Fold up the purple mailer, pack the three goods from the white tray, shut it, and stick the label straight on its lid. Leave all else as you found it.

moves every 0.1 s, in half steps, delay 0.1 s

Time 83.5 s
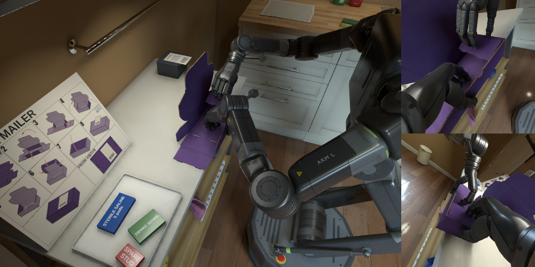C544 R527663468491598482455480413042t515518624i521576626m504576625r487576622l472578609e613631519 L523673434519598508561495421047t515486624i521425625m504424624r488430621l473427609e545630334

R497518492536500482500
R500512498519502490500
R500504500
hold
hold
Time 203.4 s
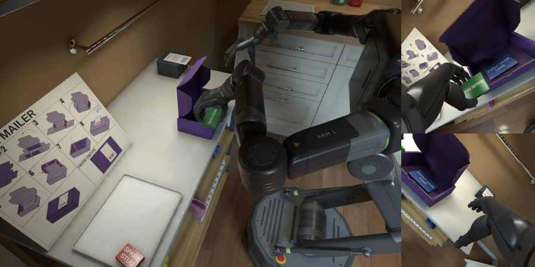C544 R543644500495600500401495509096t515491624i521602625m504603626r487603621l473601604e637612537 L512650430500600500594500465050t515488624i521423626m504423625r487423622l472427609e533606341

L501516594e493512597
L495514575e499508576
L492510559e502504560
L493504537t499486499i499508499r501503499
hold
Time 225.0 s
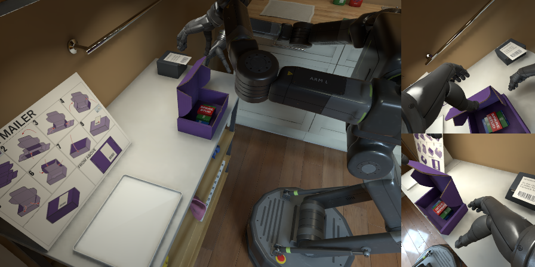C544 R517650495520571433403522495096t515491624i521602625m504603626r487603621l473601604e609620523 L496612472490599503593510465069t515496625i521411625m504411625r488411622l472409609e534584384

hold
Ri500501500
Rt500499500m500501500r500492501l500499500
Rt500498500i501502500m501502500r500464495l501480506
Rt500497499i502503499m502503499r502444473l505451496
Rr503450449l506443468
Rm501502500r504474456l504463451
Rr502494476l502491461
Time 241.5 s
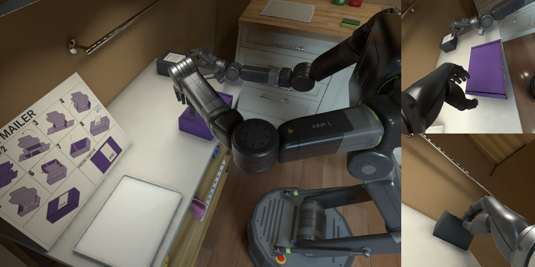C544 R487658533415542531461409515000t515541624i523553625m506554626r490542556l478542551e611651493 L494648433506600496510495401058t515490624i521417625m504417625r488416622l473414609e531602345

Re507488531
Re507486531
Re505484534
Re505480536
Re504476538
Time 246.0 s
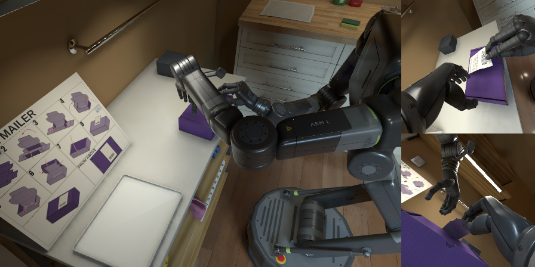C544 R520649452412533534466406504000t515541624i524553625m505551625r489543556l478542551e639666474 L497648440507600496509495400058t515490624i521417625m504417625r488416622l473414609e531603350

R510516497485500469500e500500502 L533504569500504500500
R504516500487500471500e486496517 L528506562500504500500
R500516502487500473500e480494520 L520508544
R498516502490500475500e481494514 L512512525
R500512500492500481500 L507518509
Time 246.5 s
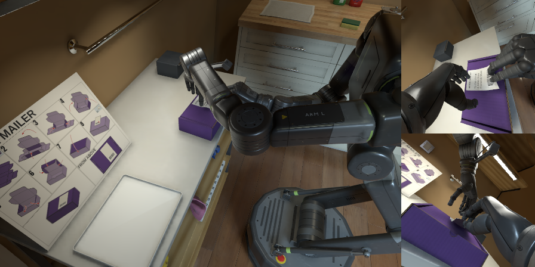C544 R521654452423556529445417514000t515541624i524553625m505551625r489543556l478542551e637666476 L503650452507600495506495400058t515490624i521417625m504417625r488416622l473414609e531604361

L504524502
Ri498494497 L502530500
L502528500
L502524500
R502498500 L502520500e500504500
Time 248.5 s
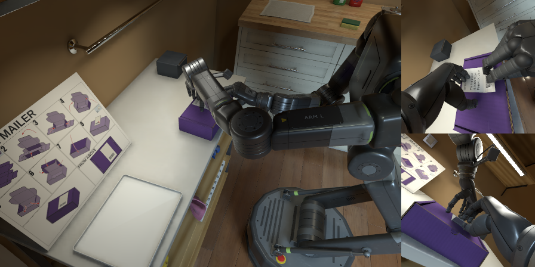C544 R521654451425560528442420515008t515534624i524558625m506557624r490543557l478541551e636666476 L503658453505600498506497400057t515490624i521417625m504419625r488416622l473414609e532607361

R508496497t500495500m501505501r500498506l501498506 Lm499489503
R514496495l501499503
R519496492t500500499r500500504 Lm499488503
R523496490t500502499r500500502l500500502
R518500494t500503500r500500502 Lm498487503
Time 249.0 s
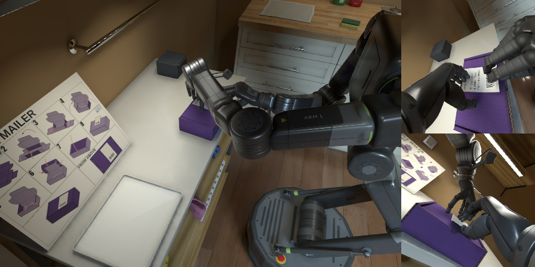C544 R524654450425560528442420515017t515529624i524561625m507562625r490541563l478540556e638666475 L503658453505600498506497400058t515490624i521417625m504418625r488416622l473414609e532607361

Rr500500502
R500500502r500500502l501500502 Lm499488503
R498500502
Rr500499501
Lm500487503
hold
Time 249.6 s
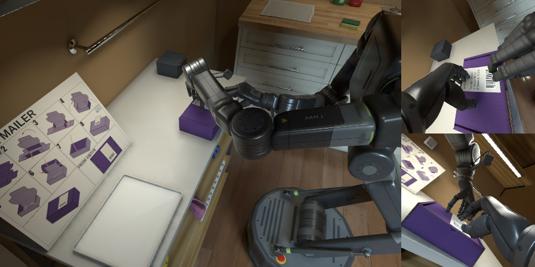C544 R525654450425560528442420515015t515532624i524561625m507562625r490540566l479539559e639666475 L503658453505600498506497400058t515490624i521417625m504417625r488416622l473414609e532607360

R496502502
R494502505
R494502505 Lm499487503
Lm499486503
hold
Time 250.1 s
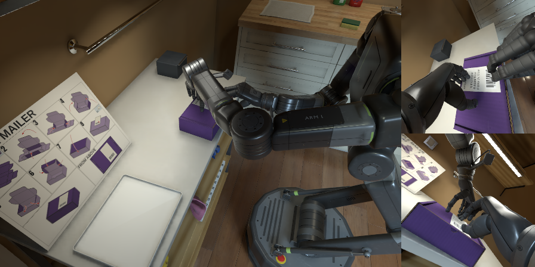C544 R525654450425560528442420515015t515532624i524561625m507562625r490540566l479540559e639666475 L503658453505600498506497400058t515490624i521417625m504417625r488416622l473414609e532607360

hold
R514492499t500497500i500504501m500504500
R530484497t500491500i500509501m500510500 L500520498
R537478505t500486500i500514500m500514500 L502510498
R532478519m500511500 L506500495
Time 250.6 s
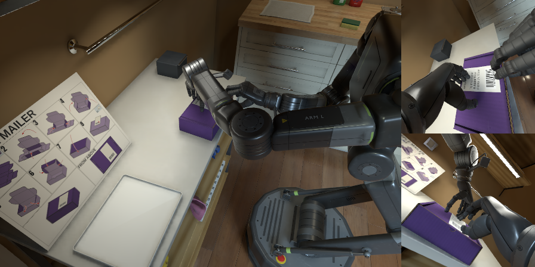C544 R529651449425560528442420515032t515524625i524570626m507571625r490540566l479540559e642666476 L503657453505600498506497400058t515490624i521417625m504416626r488416622l473414609e532607360

R530478539 L516492494m500486502
R533478555 L525486492m500490500
R539474573i500501500 L539488486
R544474584 L542492482m501507499
R545476590 L534508483m501512498
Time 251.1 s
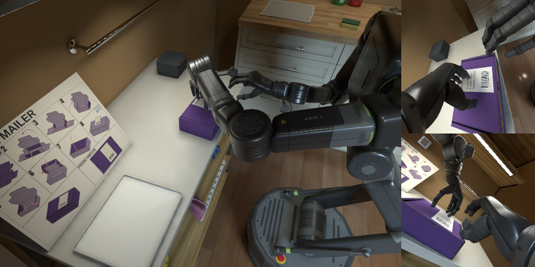C544 R538646463425560528442420515044t515517624i524576625m507577625r490540566l479540559e651663488 L509655450506600495506495400064t515490624i521417625m504405627r488416622l473414609e531606355

R538480585 L519518490500498500500m500511498
R523488556 L508520497m500506499
L502514500
L504504496
L505494493m500500501
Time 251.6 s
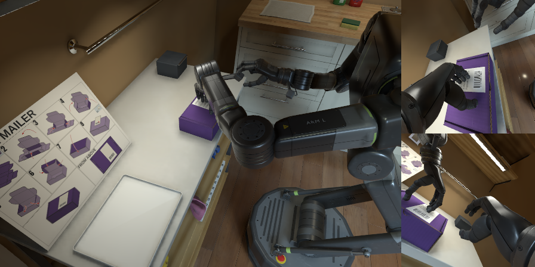C544 R543644475425560528442420515044t515517624i524577625m507577625r490540566l479540559e657658499 L511658449506600496507496400058t515490624i521417625m504416625r488416622l473414609e532608353

L515486491
L523482488
L534486483
L540496480e501494474
L531510485e502500482
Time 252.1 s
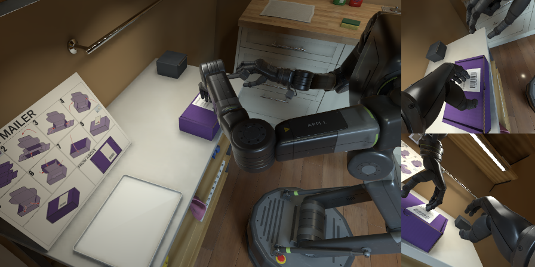C544 R543644475425560528442420515044t515517624i524577625m507577625r490540566l479540559e657658499 L517656446506600495507495400058t515490624i521417625m504417626r488416622l473414609e532607349

L517518492e503506490
L506522497e502510498
L502516498
L502504498
L502494496
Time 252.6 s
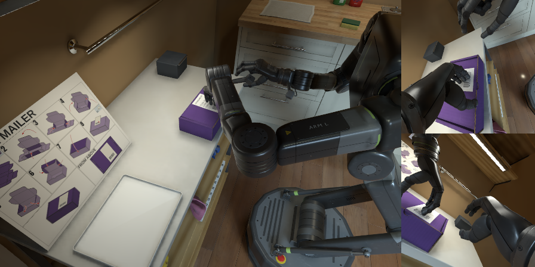C544 R543644475425560528442420515044t515517624i524577625m507577625r490540566l479540559e657658499 L520658446506600496507496400058t515490624i521417625m504417625r488416622l473414609e532608347

L500478496
L500464496m500499500
L496454482
L492456463m500500499
L484458433m500501500
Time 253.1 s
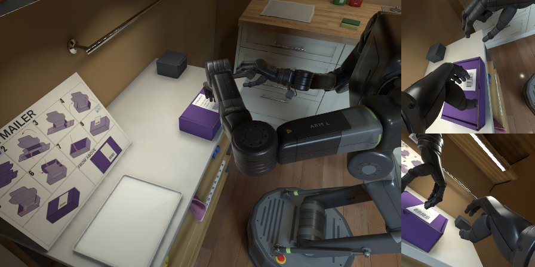C544 R543644475425560528442420515044t515517624i524577625m507577625r490540566l479540559e657658499 L519651442506600495507495400059t515490624i521417625m504416625r488416622l473414609e532604344

L477460410
L471460386
L471462382e525476405
L482474417
L493488465
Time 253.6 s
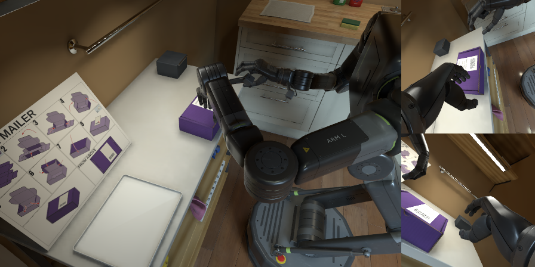C544 R543644475425560528442420515044t515517624i524577625m507577625r490540566l479540559e657658499 L513642419506600496507495400058t515490624i521417625m504417625r488416622l473414609e536599324

hold
L500500504
hold
hold
hold
R504496498
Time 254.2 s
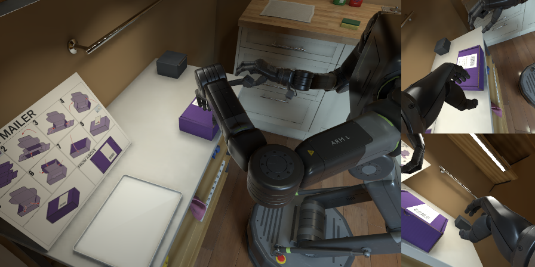C544 R543644475425560528442420515044t515517624i524577625m507577625r490540566l479540559e657658499 L513642418506600495507495400058t515490624i521417625m504417625r488416622l473414609e536599324

hold
hold
R502498500
hold
hold
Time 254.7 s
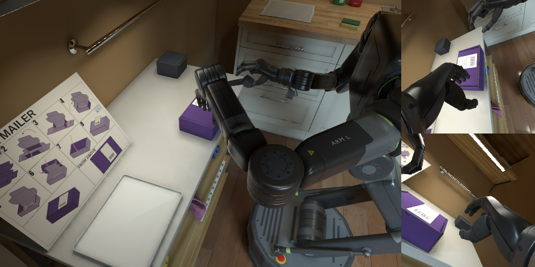C544 R543643474425560528442420515044t515517624i524577625m507577625r490540566l479540559e657658499 L513642418506600495507495400058t515490624i521417625m504417625r488416622l473414609e536599324

hold
hold
hold
hold
hold
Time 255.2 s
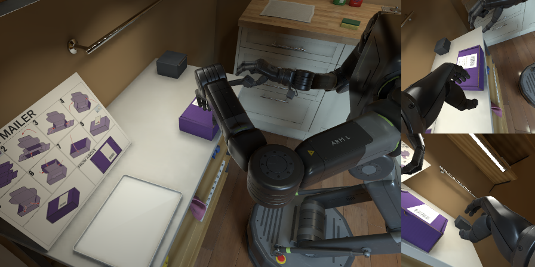C544 R543643474425560528442420515044t515517624i524577625m507577625r490540566l479540559e657658499 L513642418506600495507495400058t515490624i521417625m504417625r488416622l473414609e536599324

done
